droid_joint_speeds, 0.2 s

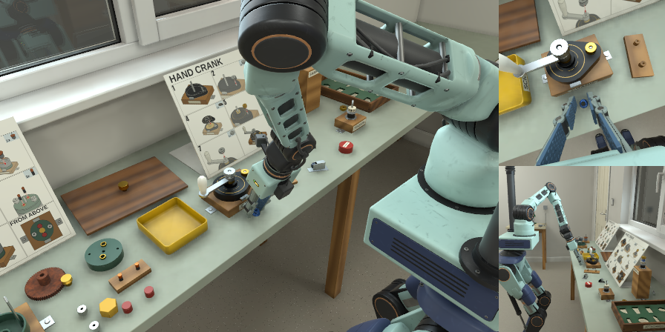R joints -70 60 -44 137 146 31 84, 421 132 765, 44 -1 -90, -1 -100 1, 27. Torso joints 365. Camera -155 601 1418, 64 -50 -58, -64 -77 -3

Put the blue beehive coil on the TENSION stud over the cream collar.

[-0.02, 0.04, 0.01, -0.02, 0.03, -0.02, 0.00, 0.84, 0.000]
